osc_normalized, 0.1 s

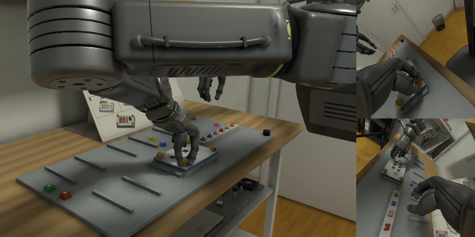R 442 -129 139, 0 0 -100, 35 94 0, 21, tips 12 22 105, 20 56 105, 5 56 105, -8 34 56, -18 33 50. L 355 117 49, 0 0 -100, 9 100 0, 8, tips 8 -27 104, 22 -45 106, 9 -50 106, -9 -35 52, -18 -34 46. Base. Camera -41 673 361, 58 -76 -30, -79 -61 3

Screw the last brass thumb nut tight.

[0.000, 0.000, 0.000, 0.000, 0.000, 0.000, 0.48, 0.000, 0.000, 0.000, 0.000, 0.000, 0.000, 0.000, 0.000, 0.000, 0.000, 0.000, 0.000, 0.000, 0.000, 0.000, 0.000, 0.000, 0.000, 0.000, 0.000, 0.000, 0.70, -0.005, 0.013, 0.000, 0.008, -0.010, 0.005, -0.011, -0.015, 0.000, 0.000, 0.000, 0.000, 0.000, 0.000, 0.000, 0.000, 0.000, 0.000]
